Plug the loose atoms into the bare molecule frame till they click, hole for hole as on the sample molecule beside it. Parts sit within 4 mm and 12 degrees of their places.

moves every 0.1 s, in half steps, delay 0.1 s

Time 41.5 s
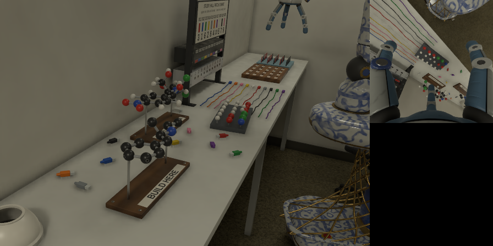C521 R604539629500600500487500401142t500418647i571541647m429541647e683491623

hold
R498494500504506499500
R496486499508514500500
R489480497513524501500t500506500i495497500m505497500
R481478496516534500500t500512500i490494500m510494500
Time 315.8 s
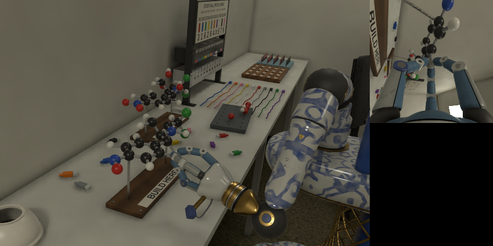C521 R501599447423478560520403490012t500485645i511506645m487507646e583554453

R475500506t499534473m542475454
Ri461477457m542476457
R481498507t500533475
hold
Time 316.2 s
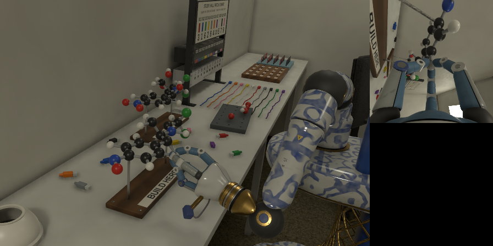C521 R500599447424478561520403489010t500488644i508507644m487508645e582555453

hold
R488498503
R495498503
R500498502
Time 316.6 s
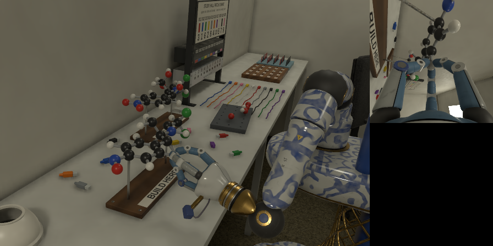C521 R500599447424478561520403489010t500488644i508507644m487508645e582555453

R506498501
hold
hold
R500500502t500527482i468481470m534480470
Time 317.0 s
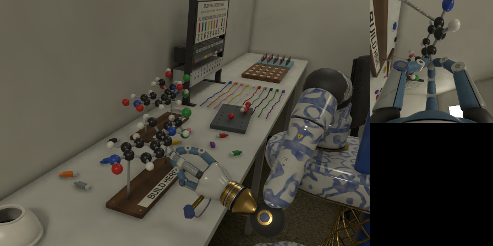C521 R500599447423478560520402490010t500487644i509506645m487508645e583554453

R500502502t500510495i487492492m514492493
R500502500t500499500i500500501m500500501
Rt500499500i501500500m499500500
Rt500498499i501500499m499500499
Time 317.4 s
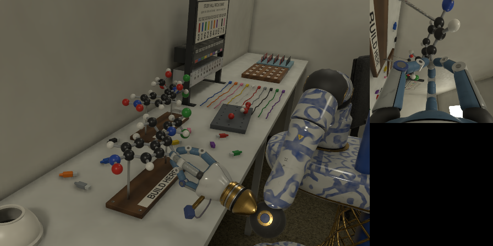C521 R500599447423478560520403490014t500486645i511508646m485509647e583555453

R499500502t500498500i501500499m499500499
Rt500497500i501500499m499500499
R500500500t500499500
R507500494
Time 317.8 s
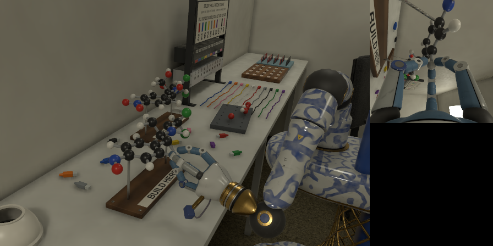C521 R500600447423478560520403490018t500483645i512508645m484510646e583555453

R516502490t500501500
R525506486500502498500
R534508486497504495500t500497501i505502501m498501500
R549504500494510491500t500494502i508504502m496502501e532486488
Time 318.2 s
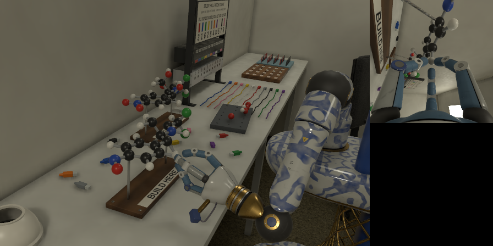C521 R504601445424479561518402490018t500484644i513508645m484510646e584555452

R563502524490518486500t500493502m496502501e539466493
R568498552488522482500
R565496575485526479500
R560494588485526479500
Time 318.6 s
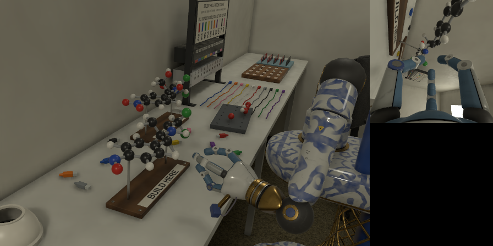C521 R518601452430493571506400496031t500477646i520512647m480512646e591548452

R553494592485526479500t500499500i501500500m499500500
R548494597487526479500
R543494601486526477500
R539494604486524477500
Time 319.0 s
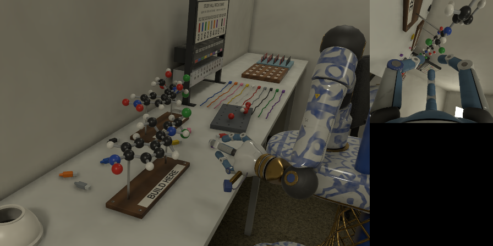C521 R530601473444511582490401506032t500476647i521512647m479512647e591531460

R535494605487524479500
R532494606487524479500
R528496606486522477500
R526498609486522477500
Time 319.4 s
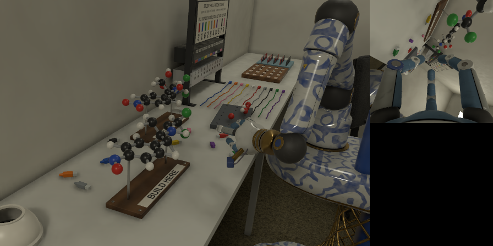C521 R538600496461527588476405519033t500476647i521512647m479512647e589517473

R526498609485522479500
R524500607487522479500
R522500610487522479500
R520502608487520479500
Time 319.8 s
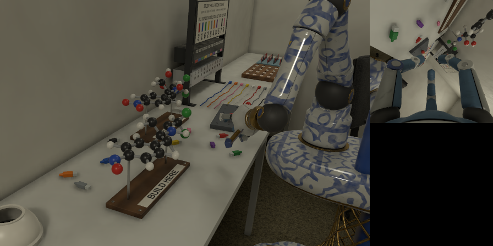C521 R544601520481541589465412533033t500476647i521512647m479512647e588507488

R520504608487520479500
R518504609487520479500
R518506609485520479500
R518508609485520479500
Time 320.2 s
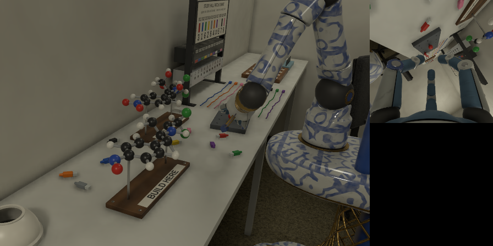C521 R549602544502552585457423548033t500476647i521512647m479512647e588501502

R518510609485518479500
R518512609487518479500
R520514608487520480500
R520518608485520481500
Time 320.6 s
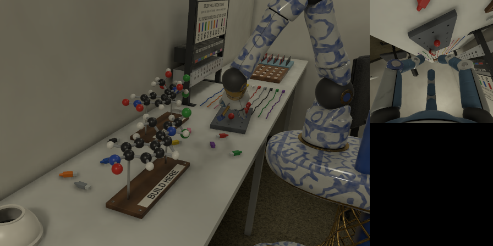C521 R555605568524560577454437563033t500476647i521512647m479512647e584500513

R521522606485520481500
R524526601485518481500
R525528595486518483500
R524528581487516487500
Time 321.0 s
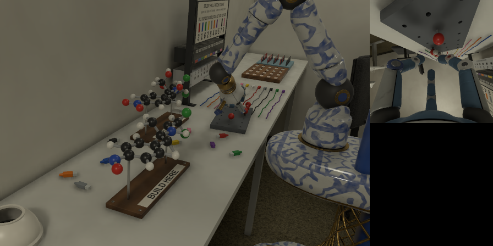C521 R561611590544563564457452577033t500476647i521512647m479512647e575504524

R522528565489514488500
R521524546492510492500
R518520533495506495500
R512512518497504497500
